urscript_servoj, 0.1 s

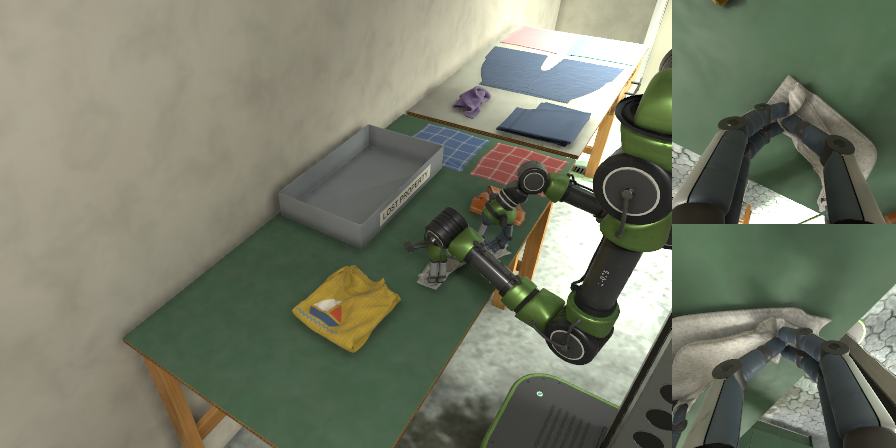R joints -17 -17 126 16 -72 157, 388 -100 23, 0 0 -100, -77 -64 0, 0, tips 0 -7 145, 12 3 145, -12 2 146. L joints -10 -4 114 26 -79 139, 465 102 24, 0 0 -100, 60 -80 0, 0, tips 0 7 145, 12 -4 146, -12 -4 148. Torso joints 601. Base. Camera 55 1034 1004, 48 -61 -62, -81 -59 -4
servoj([-0.2899, -0.2950, 2.1910, 0.2717, -1.2509, 2.7354]) # right
rq_move(255) # right
set_thumb([0.000, -0.007, 0.145]) # right
set_index([0.012, 0.003, 0.145]) # right
set_middle([-0.012, 0.002, 0.146]) # right
servoj([-0.1806, -0.0686, 1.9866, 0.4578, -1.3840, 2.4339]) # left
rq_move(255) # left
set_thumb([0.000, 0.007, 0.145]) # left
set_index([0.012, -0.004, 0.146]) # left
set_middle([-0.012, -0.004, 0.148]) # left
set_torso([0.601])
set_base([0.000, 0.000, 0.0000])

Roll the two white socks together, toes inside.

servoj([-0.2886, -0.2962, 2.1867, 0.2729, -1.2461, 2.7325]) # right
set_thumb([0.000, 0.017, 0.130]) # right
set_index([0.012, -0.014, 0.135]) # right
set_middle([-0.012, -0.017, 0.135]) # right
servoj([-0.1803, -0.0714, 1.9840, 0.4582, -1.3785, 2.4307]) # left
set_thumb([0.000, -0.019, 0.129]) # left
set_index([0.012, 0.014, 0.135]) # left
set_middle([-0.012, 0.018, 0.135]) # left
set_base([0.000, 0.000, -0.0003])
